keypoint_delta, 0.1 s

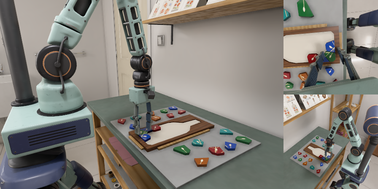R -3 350 708, 1 100 0, -76 0 -64, 53. Base. Camera 419, -1 27 96, 100 3 0

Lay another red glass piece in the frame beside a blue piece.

R479497533477501517521500482 B500500500
